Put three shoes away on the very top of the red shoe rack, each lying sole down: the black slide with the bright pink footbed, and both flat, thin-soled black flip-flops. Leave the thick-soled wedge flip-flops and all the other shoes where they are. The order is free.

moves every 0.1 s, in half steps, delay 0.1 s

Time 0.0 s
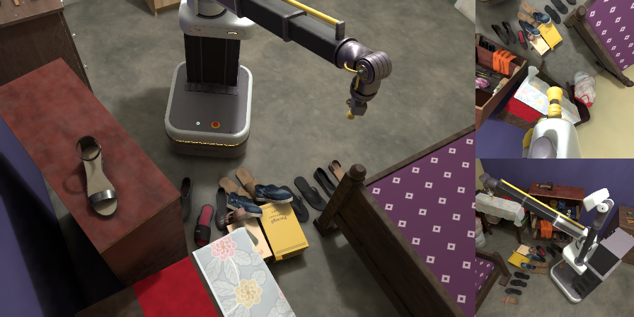C558 R589725426500600500600500493040e578686446

hold
R490498503
R475498508500502500500
R455496514500508500500
R438494518500516500500
R426494521500524500500
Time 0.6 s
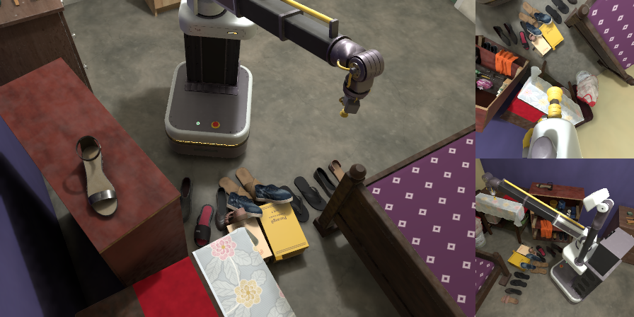C558 R583725428500600500599500490040e574686448

R422494521500530500500
R426494521500534500500
R430494520500534500500
R430494520500534500500
R428494521500534500500
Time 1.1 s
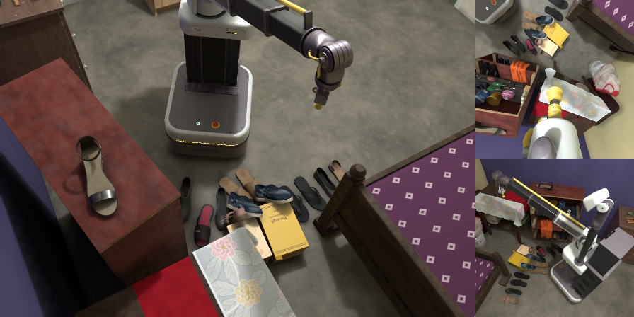C558 R564723433500600500593500464040e557685454

R426494521500530500500
R430494522500524500500
R440494517500516500500
R455496512
R471498507500504502500
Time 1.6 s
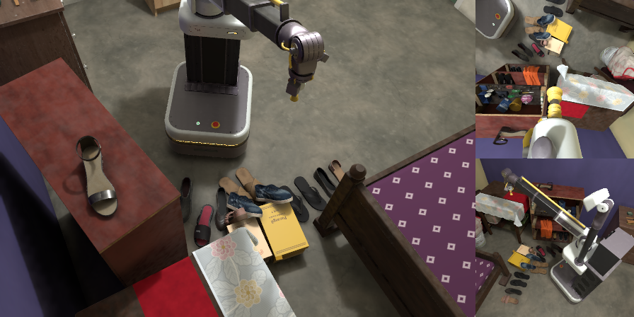C558 R548722438501600500583499445040e541684459

hold
R498500502500500500500
hold
hold
R494516501
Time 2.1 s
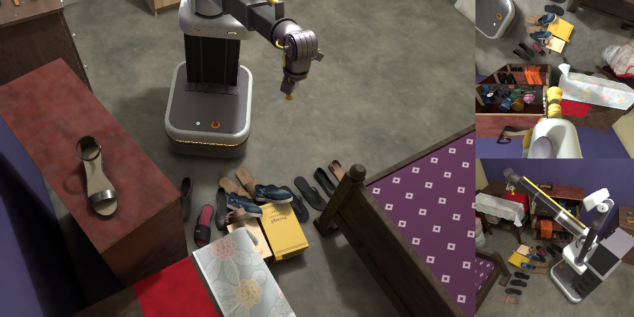C558 R545722439500600500583500444040e537684460

R486534505
R475558508
R471576509
R465592511
R459602512
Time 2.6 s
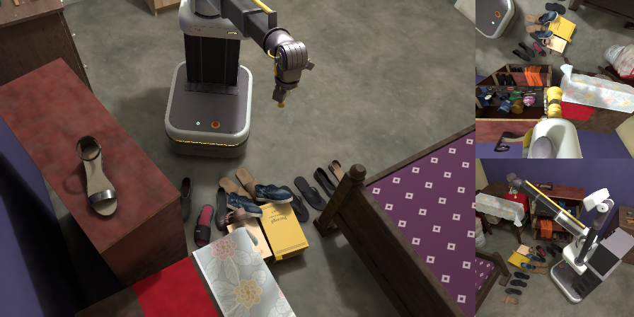C558 R540735440500600500583500444040e534693462

R457606514
R458606514
R458606514
R457606514500502500500
R457606514
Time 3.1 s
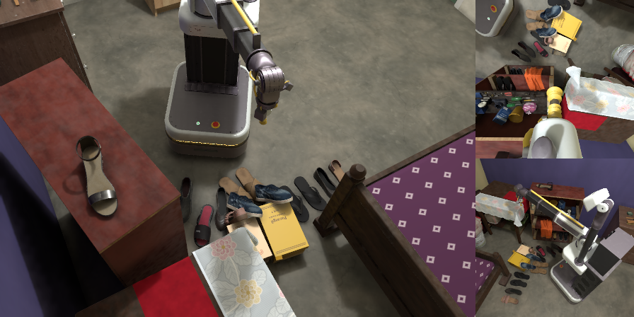C558 R530761443500600500583500444040e524717466

R458606514
R458608514500502500500
R458606514
R457606514
R457606514500502500500
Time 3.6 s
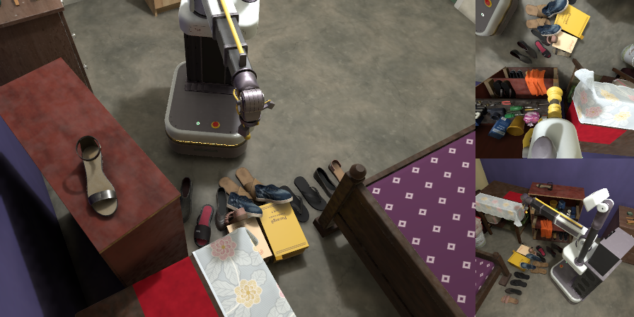C558 R519788447500600500582500443040e514741471

R458604514
R457606514500504502500
R458606514
R458606514500502500500
R458606514500502500500
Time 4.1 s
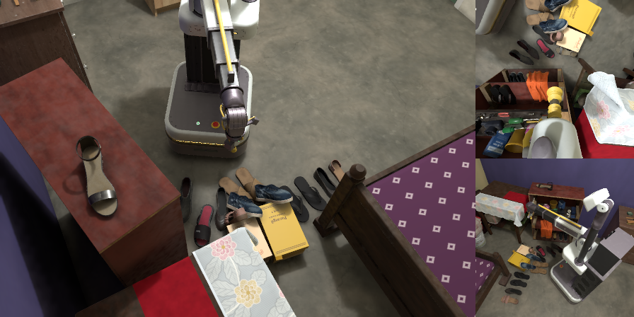C558 R508815451500600500581500441040e505764475

R458604514
R458606514500502500500
R457606514500502500500
R459606512500502500500
R459606512500502500500
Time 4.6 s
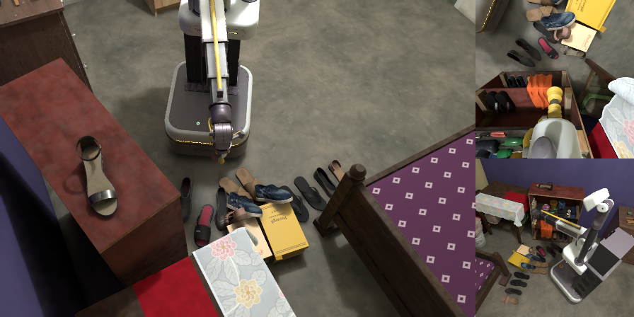C558 R498842454500600500580500440040e496787478

R461606512500502500500
R463606513500502500500
R463608513
R465608511500502500500
R469608511
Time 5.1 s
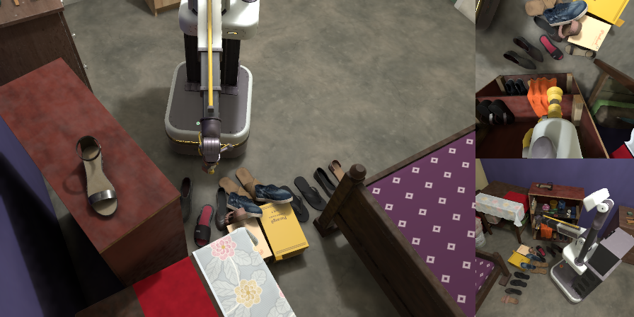C558 R488870457500600500579500439040e488810480

R469610509500502500500
R473612510
R475612508
R479610506
R481608506
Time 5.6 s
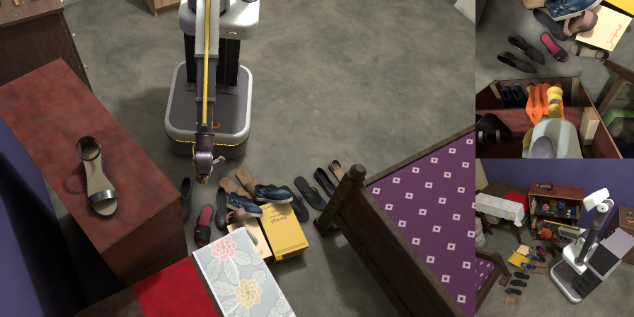C558 R481898460500600500578500438040e481835481

R487598505
R492584503
R496564502
R498546500
R500524500
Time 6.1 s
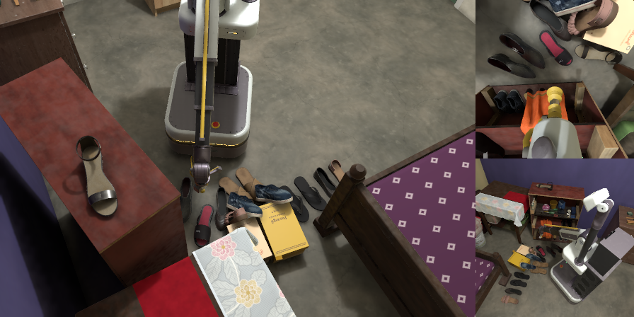C558 R479919460500600500578500438040e479856481

hold
hold
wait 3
R500504500
R500510500e500512502
R500520500e502522500
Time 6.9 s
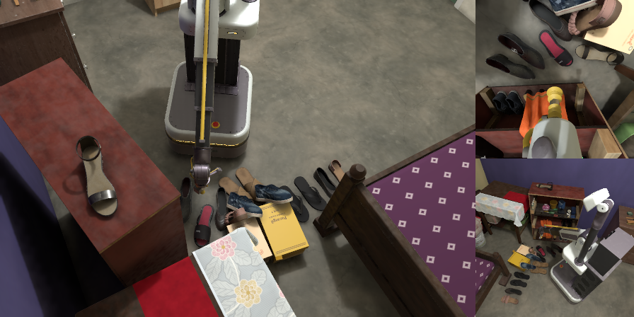C558 R479921460500600500578500438040e479859481

R500530500e500530500
R500536500e500538500
R500542500e500542500
R500552500e500552500
R500560500e500560500
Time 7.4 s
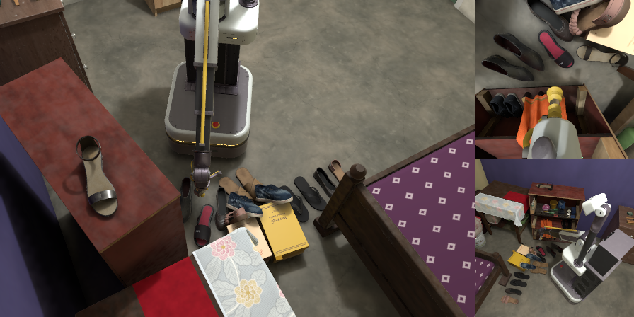C558 R479929460500600500578500438040e479867481

R500560500e500560500
R500552500e500552500
R500544500e500546500
R500546500e500546500
R500550500e500550500
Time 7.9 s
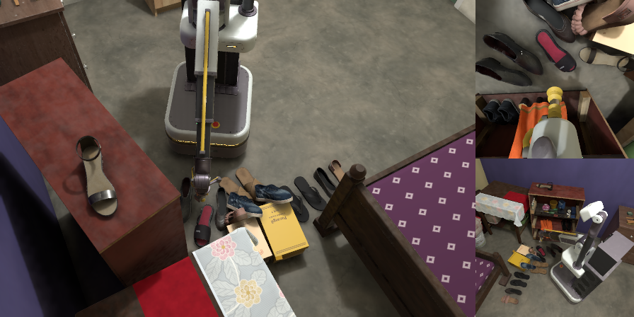C558 R479943460500600500578500438040e479880481

R500550500e500550500
R500548500e500548500
R500544500e498546502
R498546500e500546500
R498544500e500544500
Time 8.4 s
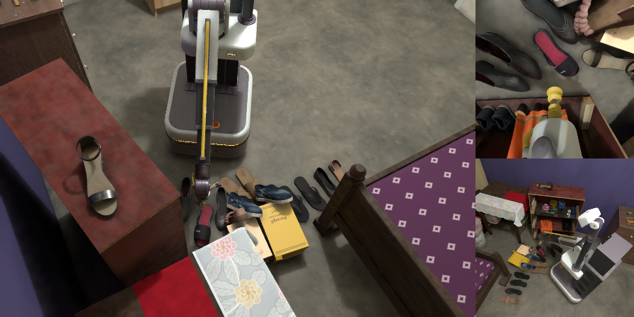C558 R479955460500600500578500438040e479893481

R500536500e502538500
R500538500e500538500
R500544500e500546502
R500546500e500546500
R500540500e502542502
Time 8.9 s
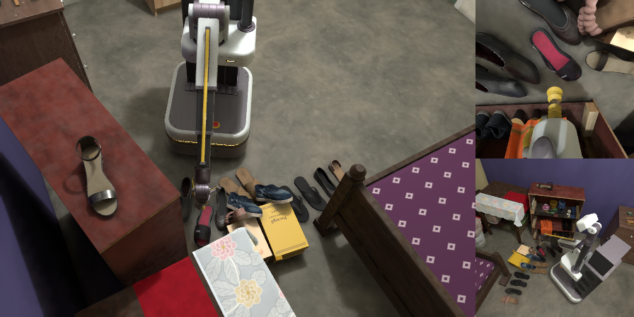C558 R478966460500600500578500438040e479903481

R500536500e502538500
R500538500e500538500
R500540500e500540500
R500540500e500540500
R500538500e500540502
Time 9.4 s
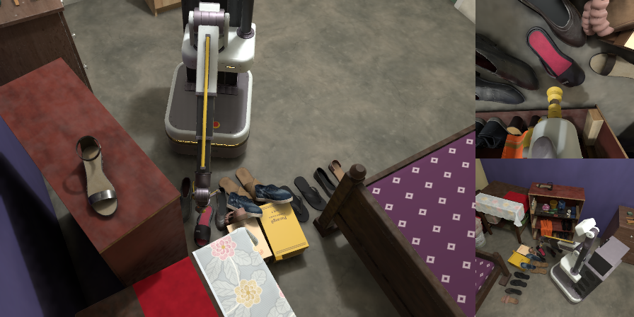C558 R478976460500600500578500438040e479913481

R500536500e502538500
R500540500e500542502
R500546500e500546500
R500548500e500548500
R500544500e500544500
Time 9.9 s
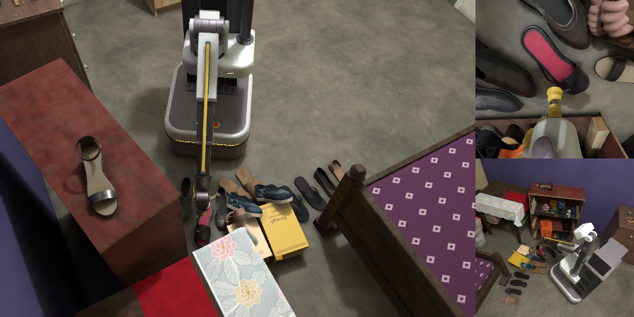C558 R478986461500600500578500438040e479924481

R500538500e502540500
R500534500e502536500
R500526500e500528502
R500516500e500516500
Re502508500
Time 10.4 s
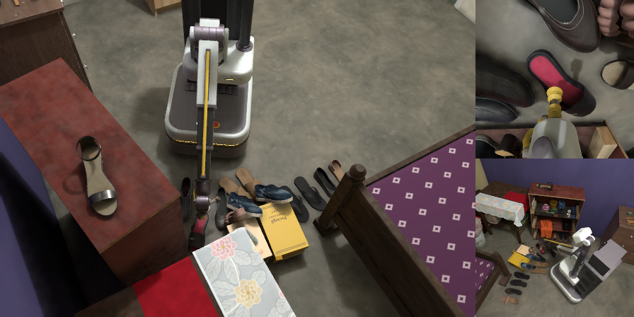C558 R478996460500600500578500438040e479933481

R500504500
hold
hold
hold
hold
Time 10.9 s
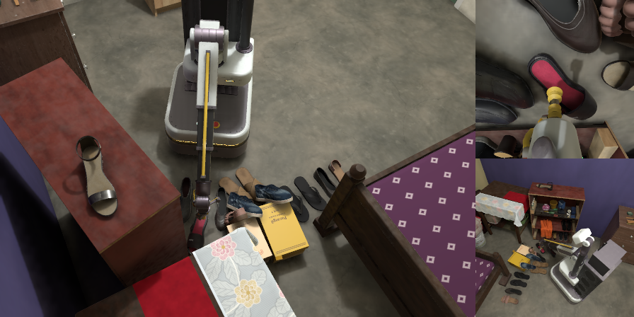C558 R478996460500600500578500438040e479934481

R491502485
R483504470
R474508455
R471514449
R472528453
R481542468
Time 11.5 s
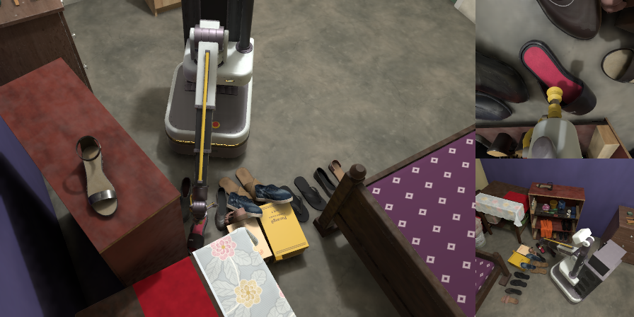C558 R474998453500600500578500438040e475936473

R490554483
R497558494
R500554500
R500546500500500500460
R500534500
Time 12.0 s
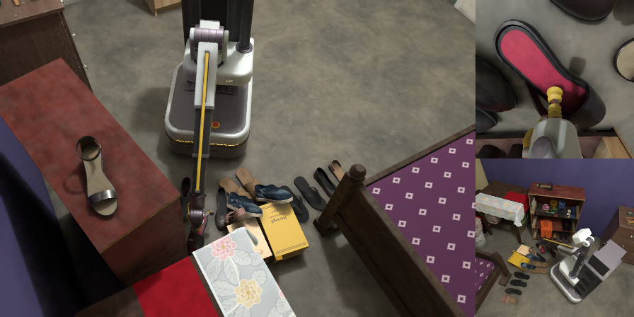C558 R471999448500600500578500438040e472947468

R500524500
R500512500
hold
hold
hold
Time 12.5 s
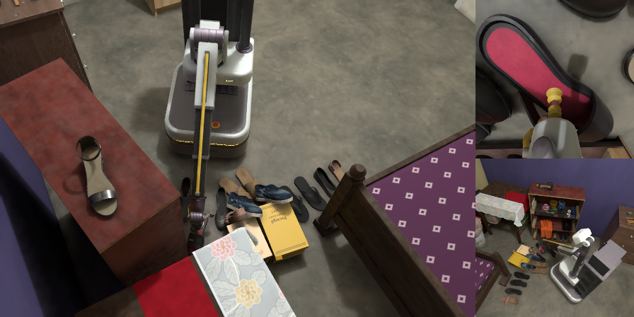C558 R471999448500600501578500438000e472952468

R500502502
hold
hold
R500498500e500498502
R500490500
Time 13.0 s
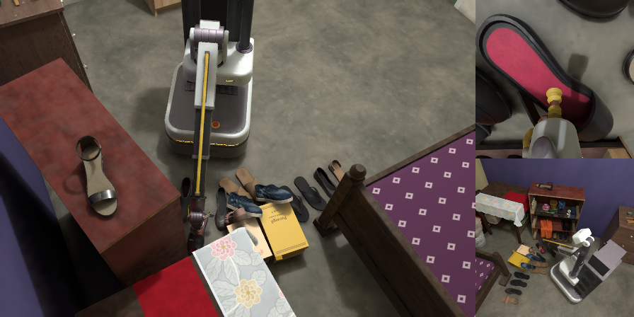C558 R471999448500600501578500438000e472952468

R500476500e500476502
R500464500e500464502
R500450500e500450502
R500444500e502444502
R500434500e502436502
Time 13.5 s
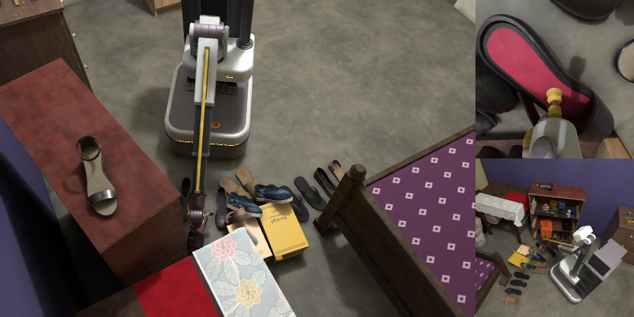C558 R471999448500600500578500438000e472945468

R500436500e502438502
R500446500e500448502
R500454500e500454500
R500452500e500452500
R500452500e500452500
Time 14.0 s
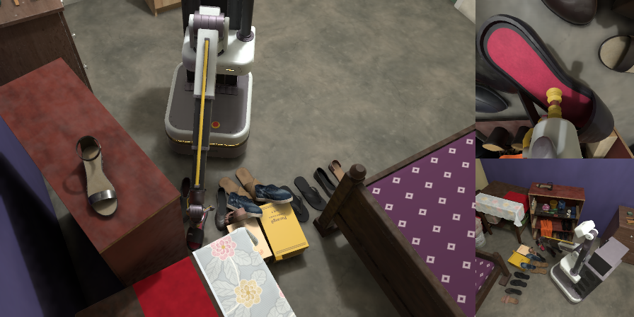C558 R471994448500600500578500438000e472931468

R500450500e500450500
R500454500e500454500
R500452500e502452502
R500454500e500454500
R500454500e500454500
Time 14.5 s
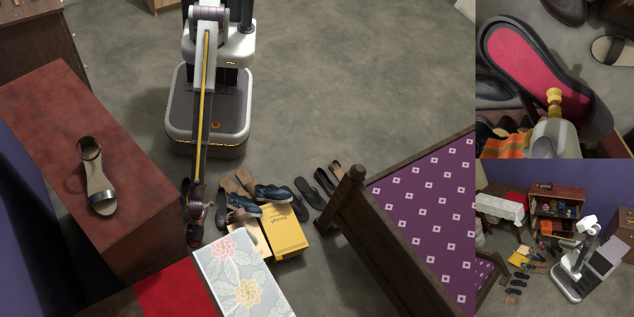C558 R471982448500600500578500438000e472919468

R500456500e500456500
R500460500e500460500
R500470500e502468502
R500484500
hold
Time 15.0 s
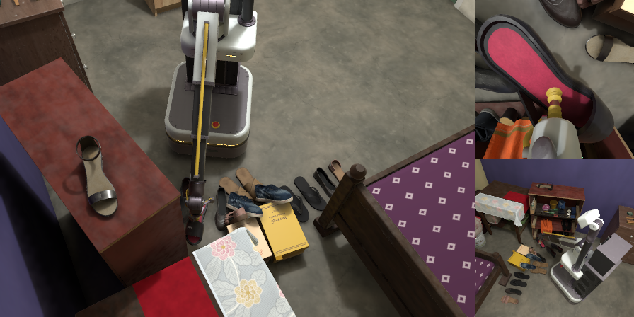C558 R471972448500600500578500438000e472909468

hold
hold
R500496500
hold
R500494500
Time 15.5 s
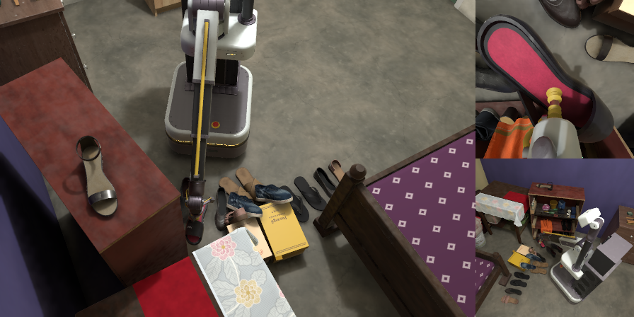C558 R471972448500600500578500438000e472908468

R500478500
R500458500
R500432500
R500412500
R500394500
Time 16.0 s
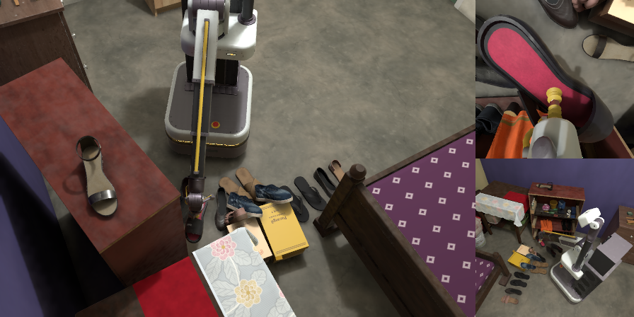C558 R471962448500600500578500438000e472901468

R500386500
R500382500
R500384502
R498382504
R495382508
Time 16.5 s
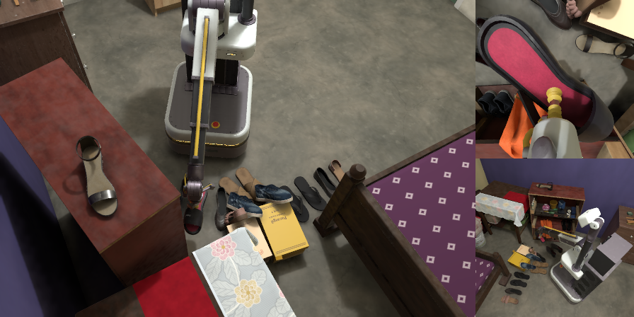C558 R471933449500600500578500438000e472876470

R491384513500502500500
R488384519500504500500
R486384525500506500500
R485388529500506500500
R483390531500508500500
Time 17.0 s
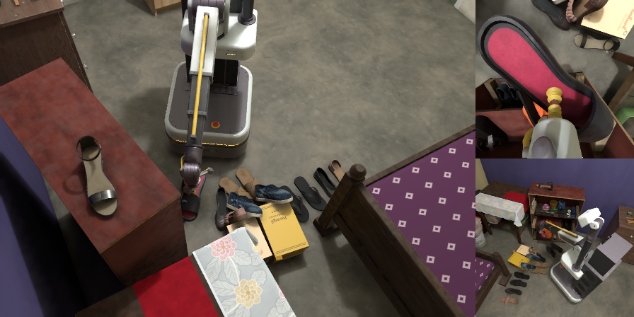C558 R469904453500600500576500435000e470849475

R481390534500508500500
R479390536498510502500
R478390538498510502500
R478390540498512500500
R476394542498512500500
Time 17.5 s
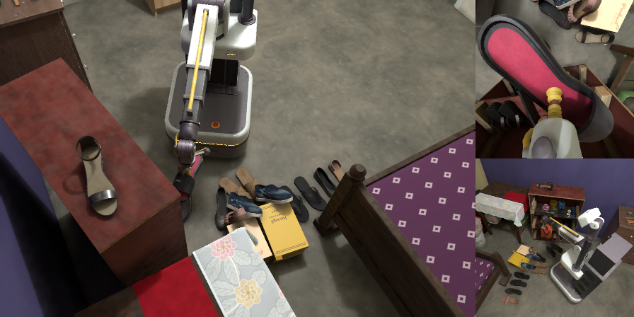C558 R464876462500600499571500430000e467825485

R474394546496514500500
R474396546496514502500
R476396546496514502500
R474396546494514501500
R471396548494514499500
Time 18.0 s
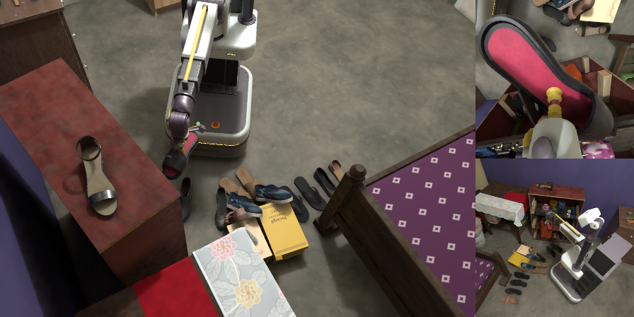C558 R457850473499600496562497422000e462802499

R473396548494514499500
R474394546494516501500
R473394548494516501500
R474396546496516502500
R472398546496514500500
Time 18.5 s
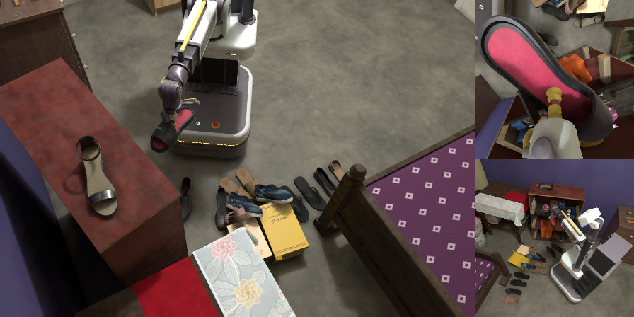C558 R450823485498600490551493414000e457780513

R470398543496514500500
R468396545494514501500
R464396543496514502500
R460398540498514502500
R454400536498514500500
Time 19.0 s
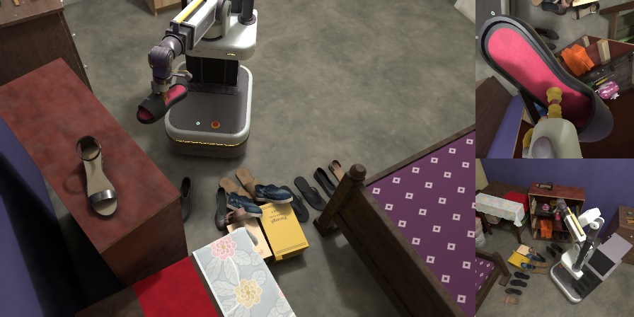C558 R442797497496599487540489409000e452759525

R448402535498514500500
R443404531500512500500
R437410526502510502500
R432418522502510502500
R428426517502508502500
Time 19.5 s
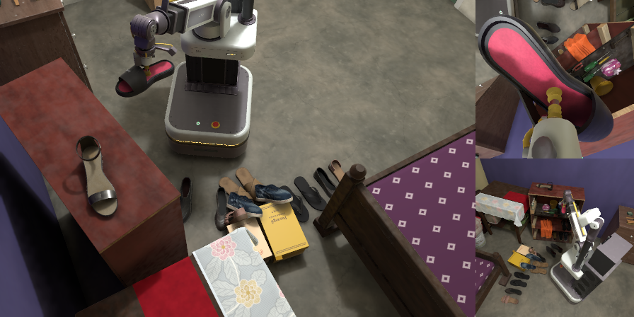C558 R428773505494599487530489405000e441739531

R427434509500508502500
R423440503500506502500
R416450498502506502500
R410458492
R405468485502504502500
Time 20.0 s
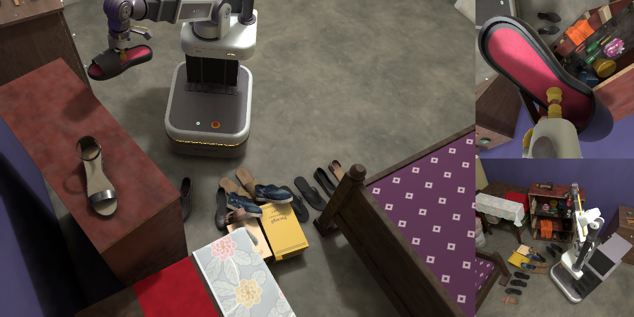C558 R409758506492599488525490404000e426724530

R402476479
R398486472
R393492466502502500500
R391500464506500499500
R389502462509500495500
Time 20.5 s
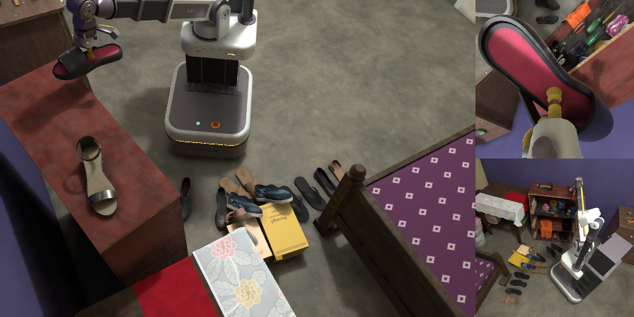C558 R383753500492599489523491403000e403718523

R389502462511500493500
R389504460511500493500
R393506462511500493500
R399510464509500493500
R412520470
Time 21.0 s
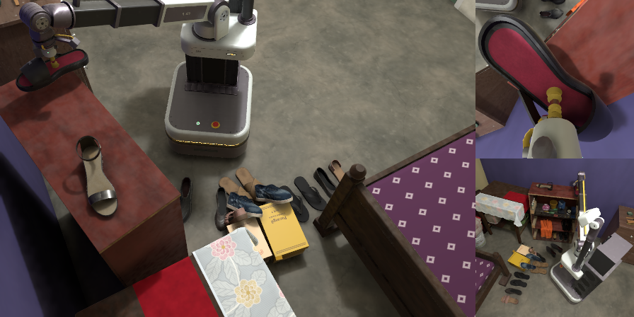C558 R356755490498600498523499403000e375717509

R430534473502500498500
R455548484
R473556491
R490554497
R498546500
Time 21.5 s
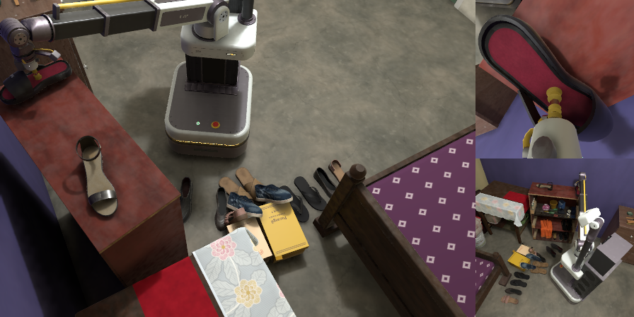C558 R342765485500600500523500403000e359725502

R502532500
R502522500
R500512498
hold
hold
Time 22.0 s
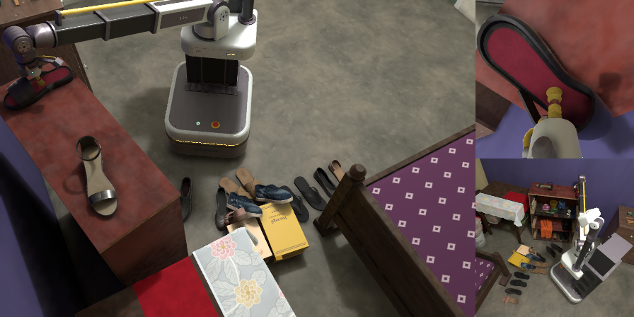C558 R342771485500600500523500403000e359731502

R500504500
R500504500500500500530
R500502500
R500500500
R500488500
R502470500
